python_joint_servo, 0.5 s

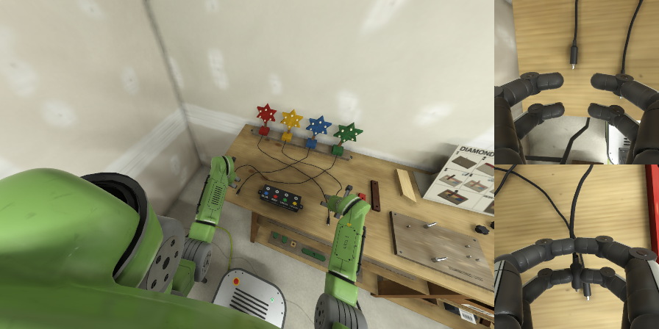R joints 1 -14 37 83 152 89 -111, 570 -218 76, 51 -5 -86, -10 -99 -1, 0, tips 18 -7 130, 18 4 130, -18 10 129, -18 -12 129. L joints 11 -29 61 72 143 99 -136, 501 306 81, 33 18 -93, -5 -98 -21, 26, tips 18 21 131, 18 -21 130, -18 -21 130, -18 21 130. Torso joints 783. Base. Camera 102 29 804, 58 24 -78, 38 -92 0
right.servo_j([0.025, -0.251, 0.652, 1.441, 2.650, 1.553, -1.946])
right.gripper.move(0.000)
right.move_thumb(0.018, -0.007, 0.130)
right.move_index(0.018, 0.004, 0.130)
right.move_middle(-0.018, 0.010, 0.129)
right.move_ring(-0.018, -0.012, 0.129)
left.servo_j([0.186, -0.509, 1.065, 1.251, 2.496, 1.730, -2.379])
left.gripper.move(0.026)
left.move_thumb(0.018, 0.021, 0.131)
left.move_index(0.018, -0.021, 0.130)
left.move_middle(-0.018, -0.021, 0.130)
left.move_ring(-0.018, 0.021, 0.130)
torso.move(0.783)
base.move(0.000, 0.000, 0.000)

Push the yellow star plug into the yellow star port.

right.servo_j([-0.211, -0.401, 0.501, 1.640, 2.564, 0.984, -1.430])
right.move_thumb(0.018, 0.010, 0.116)
right.move_index(0.018, -0.021, 0.109)
right.move_middle(-0.018, -0.014, 0.111)
right.move_ring(-0.018, 0.013, 0.111)
left.servo_j([0.186, -0.508, 1.064, 1.250, 2.496, 1.729, -2.379])
left.gripper.move(0.025)
